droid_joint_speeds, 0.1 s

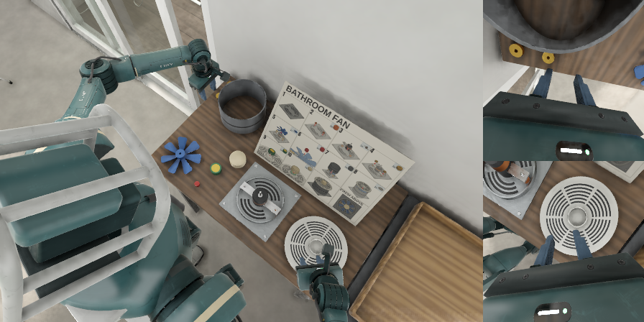R joints -14 87 -19 127 -107 38 -14, 333 -293 85, 28 37 -89, 79 -62 0, 37. L joints 58 52 -68 76 -107 82 -60, 510 366 68, 0 -1 -100, -99 -14 1, 42. Torso joints 452. Base. Camera 155 -243 1051, 24 30 -92, 73 -68 -4

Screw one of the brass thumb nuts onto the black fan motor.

[0.00, -0.01, 0.00, 0.00, 0.00, 0.01, -0.01, 0.67, 0.08, -0.37, -0.03, -0.62, -0.05, -0.08, -0.25, 0.62, 0.000, 0.000, 0.000, 0.00]
